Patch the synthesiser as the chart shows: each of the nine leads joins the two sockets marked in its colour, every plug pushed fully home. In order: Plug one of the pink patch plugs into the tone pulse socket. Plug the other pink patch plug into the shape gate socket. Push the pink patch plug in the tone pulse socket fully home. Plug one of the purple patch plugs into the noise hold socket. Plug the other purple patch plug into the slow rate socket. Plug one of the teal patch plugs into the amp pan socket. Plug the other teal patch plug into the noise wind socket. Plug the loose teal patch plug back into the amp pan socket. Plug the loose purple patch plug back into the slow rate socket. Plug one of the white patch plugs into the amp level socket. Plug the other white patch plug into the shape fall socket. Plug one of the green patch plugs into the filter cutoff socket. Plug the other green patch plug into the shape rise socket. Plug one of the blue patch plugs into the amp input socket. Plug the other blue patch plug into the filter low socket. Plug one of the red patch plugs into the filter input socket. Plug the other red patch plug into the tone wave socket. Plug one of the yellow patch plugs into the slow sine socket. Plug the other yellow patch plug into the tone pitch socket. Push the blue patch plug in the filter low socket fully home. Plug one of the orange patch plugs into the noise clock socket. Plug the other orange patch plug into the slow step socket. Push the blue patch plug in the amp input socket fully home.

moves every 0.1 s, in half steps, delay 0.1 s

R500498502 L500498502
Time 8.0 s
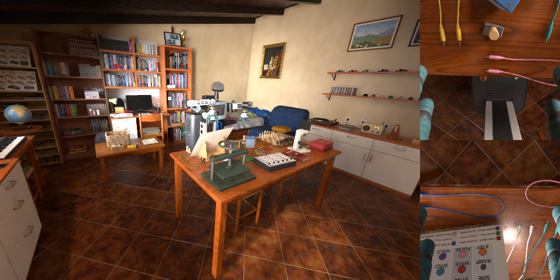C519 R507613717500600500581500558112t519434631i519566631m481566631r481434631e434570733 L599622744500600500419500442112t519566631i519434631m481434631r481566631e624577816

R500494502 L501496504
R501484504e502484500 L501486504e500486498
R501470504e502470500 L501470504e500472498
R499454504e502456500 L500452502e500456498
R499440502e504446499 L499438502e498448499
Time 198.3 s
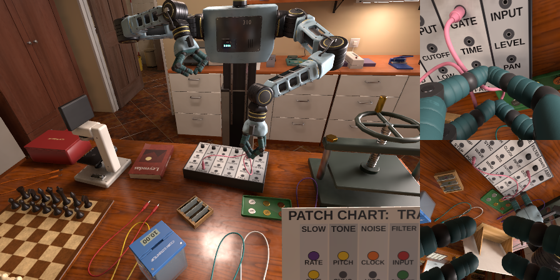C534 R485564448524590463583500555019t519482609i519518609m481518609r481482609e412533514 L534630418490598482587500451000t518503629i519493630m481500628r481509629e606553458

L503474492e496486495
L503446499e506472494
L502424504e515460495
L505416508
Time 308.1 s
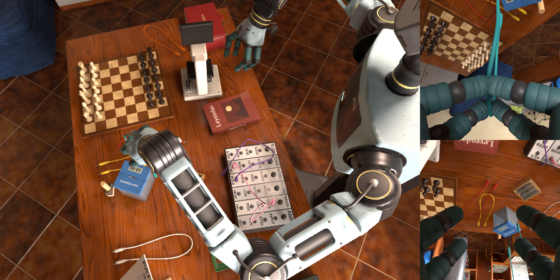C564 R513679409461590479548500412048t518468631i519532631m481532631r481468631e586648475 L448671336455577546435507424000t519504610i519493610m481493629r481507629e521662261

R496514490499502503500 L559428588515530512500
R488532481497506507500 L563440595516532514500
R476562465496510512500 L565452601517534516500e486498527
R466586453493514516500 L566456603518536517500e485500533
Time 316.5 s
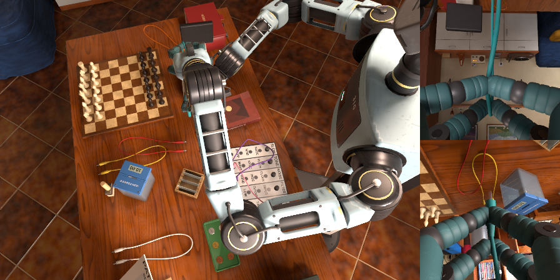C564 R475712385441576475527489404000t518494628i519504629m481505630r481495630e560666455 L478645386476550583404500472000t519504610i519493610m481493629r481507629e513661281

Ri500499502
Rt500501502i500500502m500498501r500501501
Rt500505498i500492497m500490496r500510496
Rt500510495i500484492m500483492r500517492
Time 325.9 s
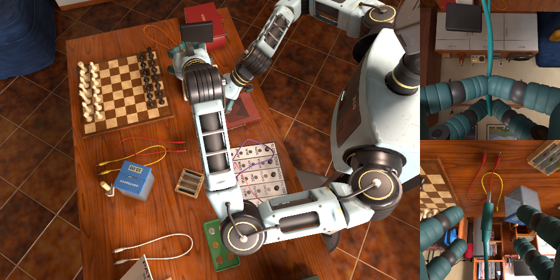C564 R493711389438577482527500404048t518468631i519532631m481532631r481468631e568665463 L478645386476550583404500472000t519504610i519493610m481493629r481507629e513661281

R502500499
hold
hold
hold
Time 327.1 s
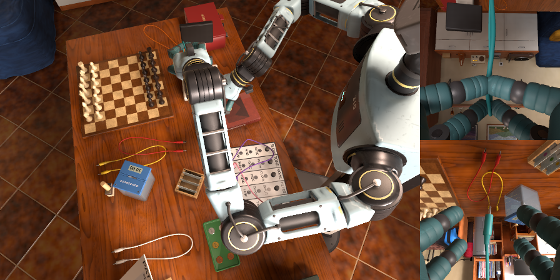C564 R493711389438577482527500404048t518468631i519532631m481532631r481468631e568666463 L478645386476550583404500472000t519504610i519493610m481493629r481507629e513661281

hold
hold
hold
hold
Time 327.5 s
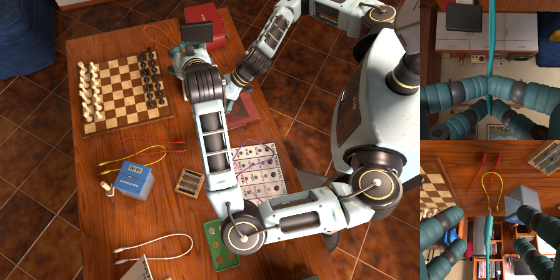C564 R493711389438576482527500404048t518468631i519532631m481532631r481468631e568666463 L478645386476550583404500472000t519504610i519493610m481493629r481507629e513661281

hold
hold
hold
hold
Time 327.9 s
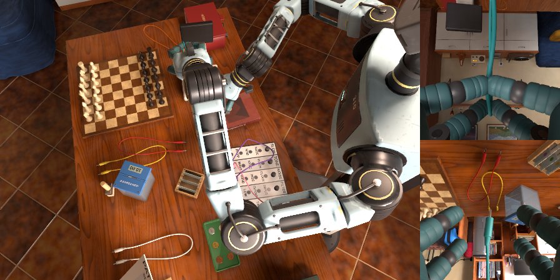C564 R493711389438576482527500404048t518468631i519532631m481532631r481468631e568666463 L478645386476550583404500472000t519504610i519493610m481493629r481507629e513661281

hold
hold
hold
hold
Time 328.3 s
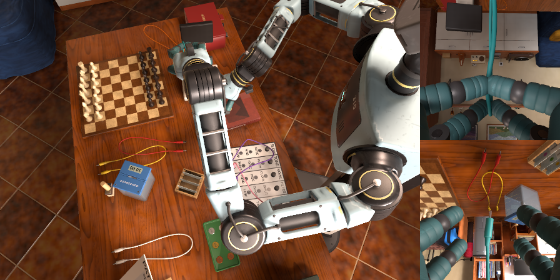C564 R493711389438576482527500404048t518468631i519532631m481532631r481468631e568666463 L478645386476550583404500472000t519504610i519493610m481493629r481507629e513661281

hold
hold
hold
hold
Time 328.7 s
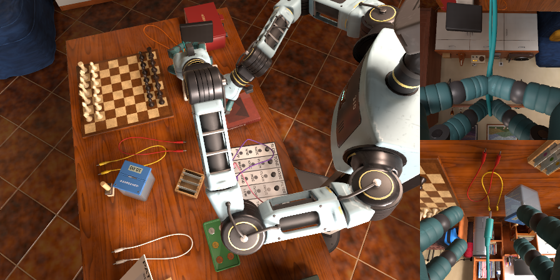C564 R493711389438576482527500404048t518468631i519532631m481532631r481468631e568666463 L478645386476550583404500472000t519504610i519493610m481493629r481507629e513661281

hold
hold
hold
R481500500491500496500t500510500i500490500m500495500r500505500
R461500498481500493500
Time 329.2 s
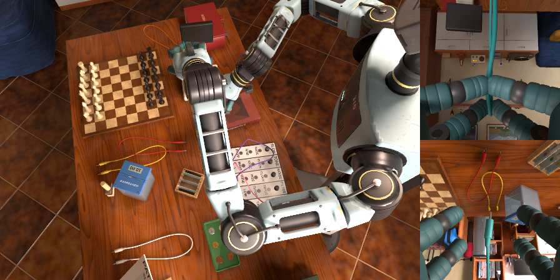C564 R493711389438576482527500404048t518468631i519532631m481532631r481468631e568666463 L478645386476550583404500472000t519504610i519493610m481493629r481507629e513661281

R447500495481500493500t500505500i500495500m500495500r500505500
R444498490t500503500i500496500m500495500r500505500
R444498485494498499500m500495500r500505500
R447498483t500503500i500494499m500494499r500505499
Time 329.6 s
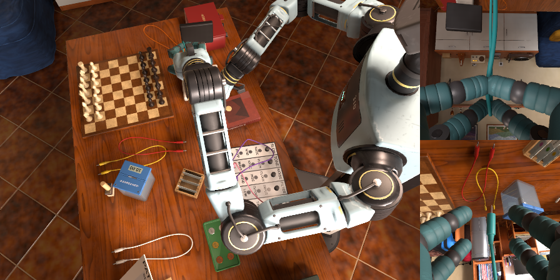C564 R485712389441577476527491404032t518476631i519525631m481527631r481474631e566666461 L478645386476551583404500472000t519504610i519493610m481493629r481507629e513661281

R457498487t500512496i500482494m500482494r500517494
R468496489t500504499i500493498m500493498r500507498
R481496493t500497501i500504501m500503501r500498501
Rm500508503
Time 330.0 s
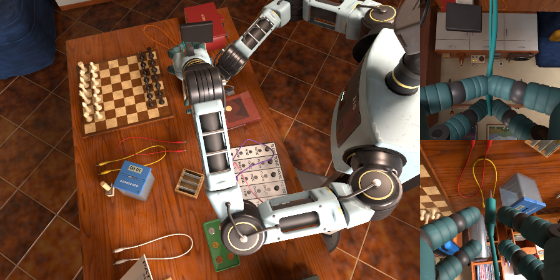C564 R477712386442577475528490405012t518485629i519513628m481514628r481486628e561666457 L478645386476550583404500472000t519504610i519493610m481493629r481507629e513661281

Rr500494502
hold
hold
hold
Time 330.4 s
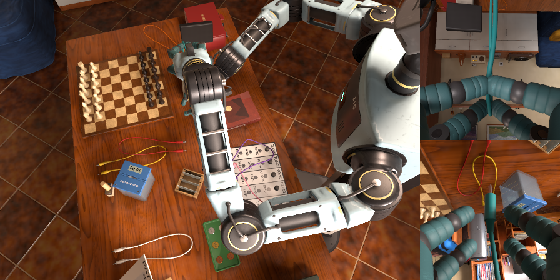C564 R476711386441577475528490405027t518478631i519521631m481522631r481478631e560666456 L478645386476550583404500472000t519504610i519493610m481493629r481507629e513661281

R501500502
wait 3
R499498498
R496498498
hold
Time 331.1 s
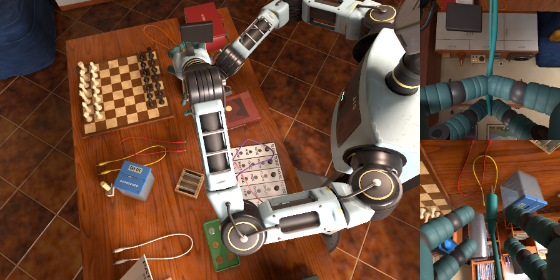C564 R475712386441577475528490405027t518478631i519521631m481522631r481478631e560666456 L478645386476550583404500472000t519504610i519493610m481493629r481507629e513661281

hold
hold
hold
R501498497t500505500i500496500m500495500r500504500
hold
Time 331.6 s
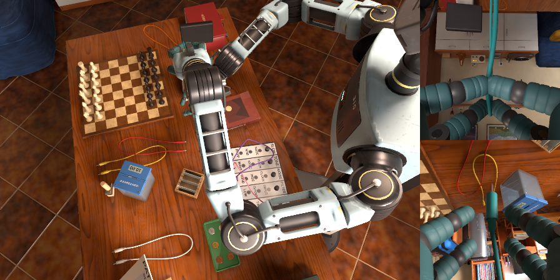C564 R475712386441577475528490405027t518478631i519521631m481522631r481478631e560666455 L478645386476550583404500472000t519504610i519493610m481493629r481507629e513661281

R501500497t500505500i500496500m500495500r500504500
Rt500505500i500496500m500495500r500504500
Rt500505500i500496500m500495500r500504500
Rt500505500i500496500m500495500r500504500
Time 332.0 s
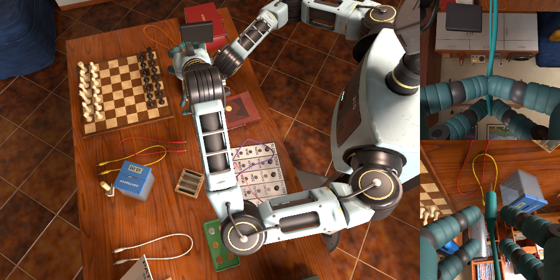C564 R474712385441577475528490405015t518485631i519516631m481516631r481483631e560666455 L478645386476550583404500472000t519504610i519493610m481493629r481507629e513661281

R502498499t500505500i500496500m500495500r500504500
Rt500505500i500496500m500495500r500504500
Rt501500500i500501500m500495500r500504500
Rt500499500m500495500r500504501
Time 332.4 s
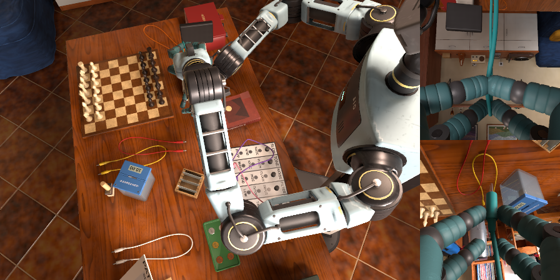C564 R474712385441577475528490405008t518490632i519514631m481510631r481488631e559666455 L478645386476550583404500472000t519504610i519493610m481493629r481507629e513661281

R504498500m500495500r500504501
R507498500r500505500
R526492505t500502499i500498499m500498499r500502499
R548486513t500513494i500482493m500483491r500517491
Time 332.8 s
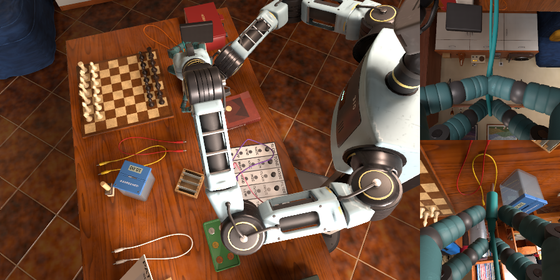C564 R475711385441577475528490405010t518489632i519515631m481506632r481492632e560666455 L478645386476550583404500472000t519504610i519493610m481493629r481507629e513661281

R574476520t500523488i500468482m500470479r500531479e539482544
R591472526t500527483i500461473m500463469r500538470e553484552
R602470529e562482556
R604470528t500525484e564482550
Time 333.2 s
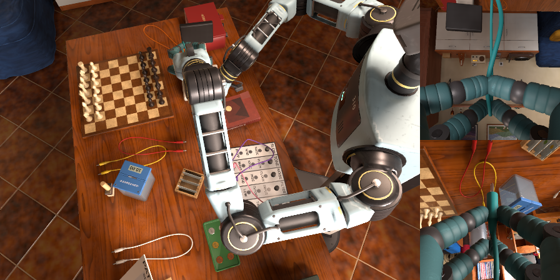C564 R487708389441576475528490404004t518492630i519513630m481503630r481494630e566664461 L478645386476550583404500472000t519504610i519493610m481493629r481507629e513661281

R590474524
R570480518t500524485i500461472
R541488510
R521494504
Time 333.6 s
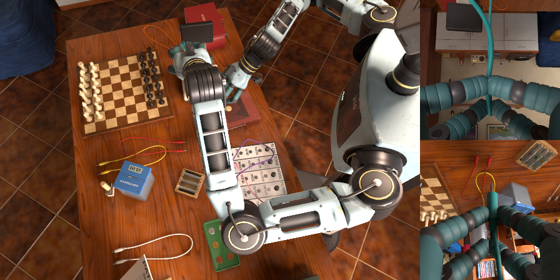C564 R501704393441576475528490404004t518493630i519513630m481503630r481494630e576662469 L479645386476550583404500472000t519504610i519493610m481493629r481507629e513661281

hold
hold
hold
hold
B498500503
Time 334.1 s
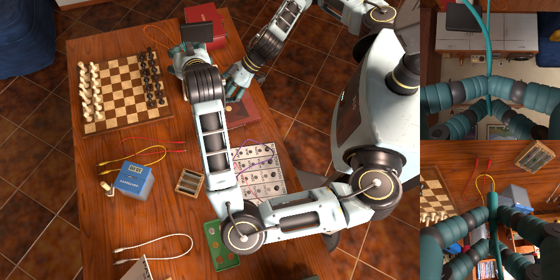C564 R502703393441577475528490405004t518493630i519513630m481503630r481494630e578661470 L478645386476551583404500472000t519504610i519493610m481493629r481507629e513661281

B493498513
B487495528
B480493543
B474491554
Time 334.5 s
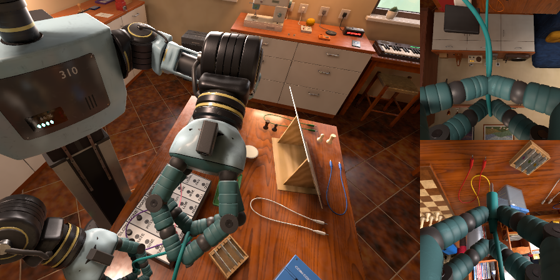C547 R473618275563577493523490597004t518493630i519513630m481503630r481494630e369576246 L497560269479551416597500476000t519504610i519493610m481493629r481507629e519576378

B469489564
B466488571
B464488574
B464487574
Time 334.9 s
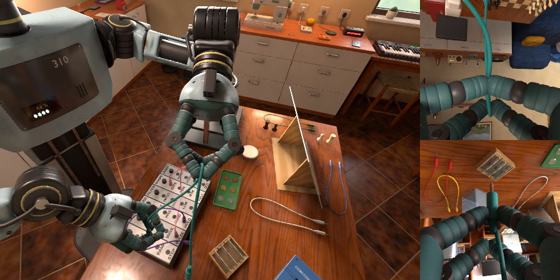C547 R476618296564577504506490599004t518493630i519513630m481503630r481494630e379576248 L501559295495550414600500494000t519504610i519493610m481493629r481507629e503576405

B466487571
B469489564
B474491555
B479493544
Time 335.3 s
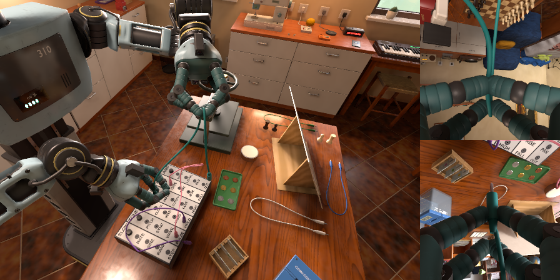C547 R475618319562577517485490598004t518493630i519513630m481503630r481494630e390576252 L499559323513550415599500515000t519504610i519493610m481493629r481507629e479576431

B486495530
B493498515
hold
hold
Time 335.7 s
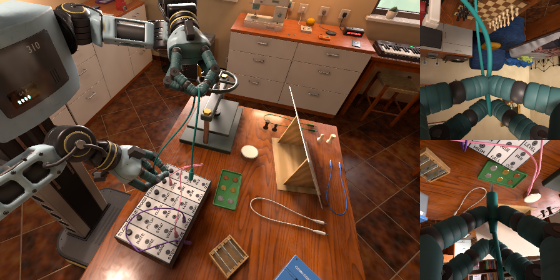C547 R473618329560577523476490596004t518493630i519513630m481503630r481494630e396576255 L497559336521550416597500524000t519504610i519493610m481493629r481507629e467576441

hold
hold
hold
Rt500523486i500461471
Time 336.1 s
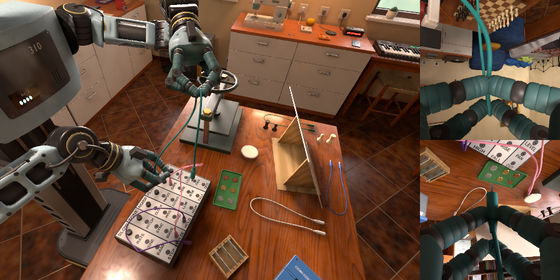C547 R474618329560577523476490596004t518493630i519513630m481503630r481494630e395576254 L498560335521551416597500524000t519504610i519493610m481493629r481507629e467576441

hold
hold
hold
hold
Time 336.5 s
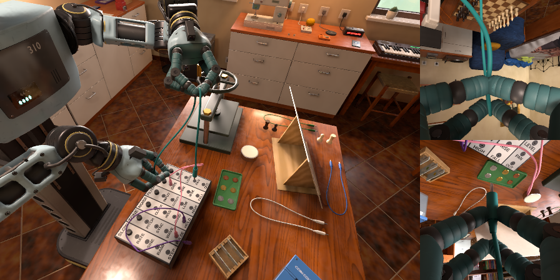C547 R474618329560577523476490596004t518493630i519513630m481503630r481494630e395576254 L498560335521551416597500524000t519504610i519493610m481493629r481507629e467576441

hold
hold
hold
hold
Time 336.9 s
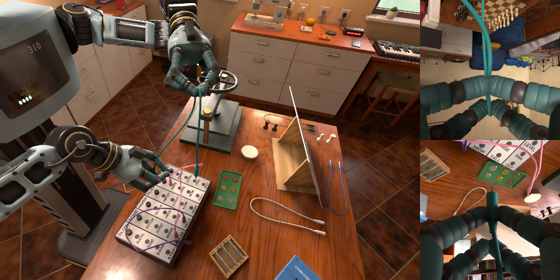C547 R474618329560577523476490596004t518493630i519513630m481503630r481494630e395576254 L497560335521550416597500524000t519504610i519493610m481493629r481507629e467576441

hold
hold
hold
hold
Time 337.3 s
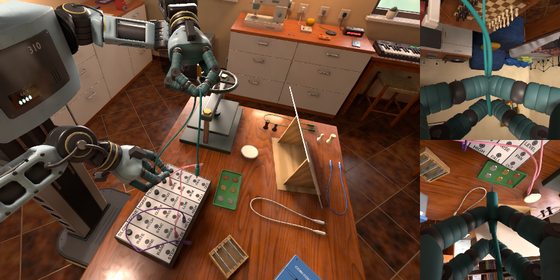C547 R474618329560577523476490596004t518493630i519513630m481503630r481494630e395576254 L498560335521551416597500524000t519504610i519493610m481493629r481507629e467576441

R520514532498496499500 L496510527
R542530563497490496500 L494522553
R561542590495486496500 L494530575
R565546599494486495500 L497532583
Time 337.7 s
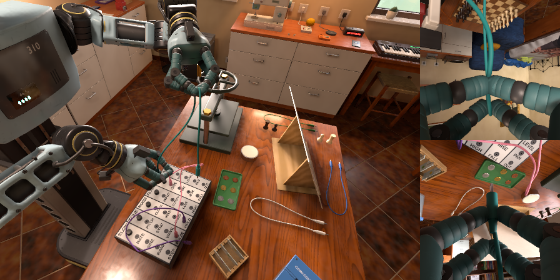C547 R476620332559577524474490596004t518493630i519513630m481503630r481494630e400577257 L497561338521551416597500525000t519504610i519493610m481493629r481507629e466577445

R564546601494486495500 L495534582
R563546598495486493500 L492534579
R562546595495486493500t500523487i500461470 L492534576
R558548591495486493500 L493536572
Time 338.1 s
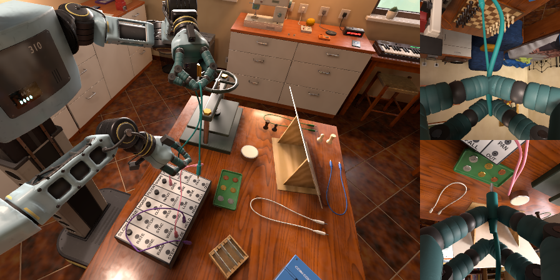C547 R488628349559576526465494594004t518493630i519513630m481503630r481494630e414583270 L497567352521550416597500525000t519504610i519493610m481493629r481507629e461581457

R547556572496490494500 L495546560
R533566552498492495500 L495560542
R515578528e510530538 L497574521
R504584511 L495582506
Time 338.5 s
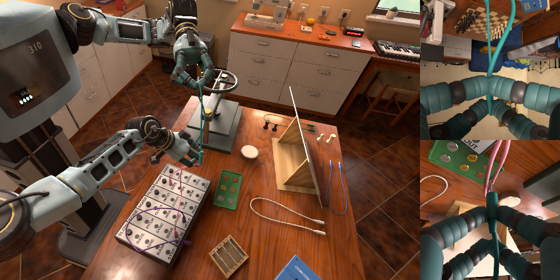C547 R497637362559575528459498591004t518492630i519512630m481503630r481494630e422588283 L496575363521550416597500525000t519504610i519493610m481493629r481507629e453584468

R498588499 L496588500
R497588496t500525484i500462473 L496588498
R496580498 L496580498
R494570499500500500500 L496570500
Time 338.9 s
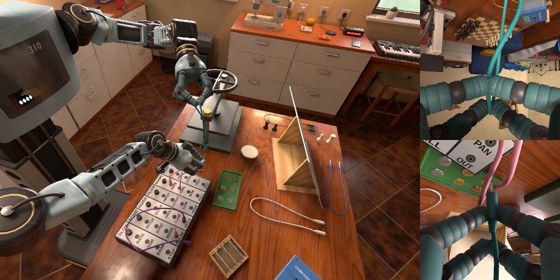C547 R498652363560575529458498591004t518492630i519512630m481503630r481494630e421593287 L496589364521550416597500524000t519503610i519493610m481493629r481507629e448588472

R495552497 L496552500
R495536497 L496534500
R495518497 L496518498
hold
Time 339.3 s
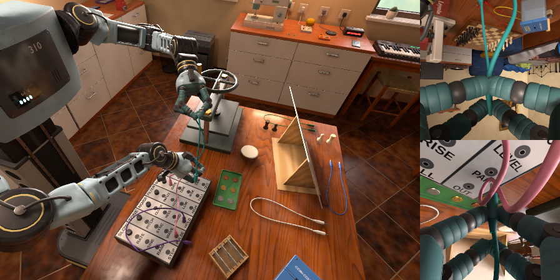C547 R498662364560575529458498591004t518493630i519512630m481503630r481494630e420598289 L496599364521550416597500524000t519503610i519493610m481493629r481507629e446590473

R496502498
hold
L498498499
hold
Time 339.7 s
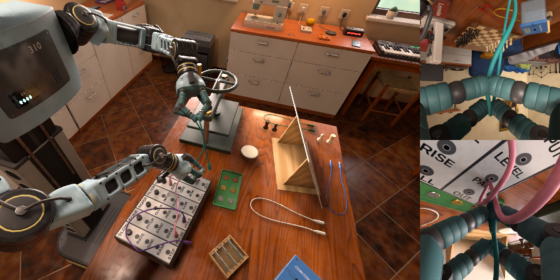C547 R498663363560575529458498591004t518493630i519512630m481503630r481494630e420599290 L496600364521550416597500524000t519503610i519493610m481493629r481507629e445591473

hold
hold
L495498496
hold
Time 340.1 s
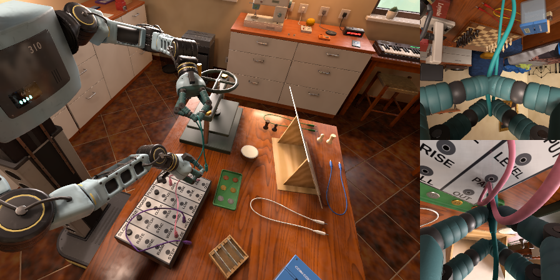C547 R498663363560575529458498591004t518493630i519513630m481503630r481494630e420599290 L496600364521550416597500524000t519503610i519493610m481493629r481507629e445591473

hold
L497498496
hold
hold
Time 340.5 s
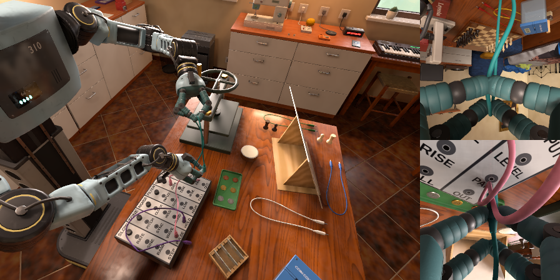C547 R498663363560575529458498591004t518493630i519513630m481503630r481494630e420599290 L496600364521550416597500524000t519503610i519493610m481493629r481507629e446591473

hold
hold
hold
hold
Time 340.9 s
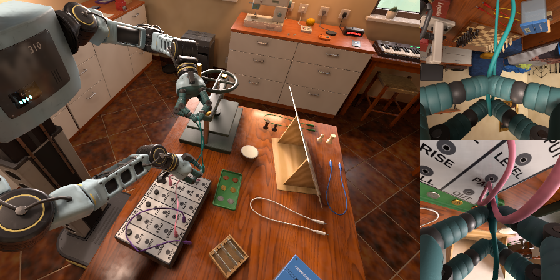C547 R498663363560575529458498591004t518493630i519513630m481503630r481494630e420599290 L496600364521550416597500524000t519503610i519493610m481493629r481507629e446591473

hold
hold
hold
hold
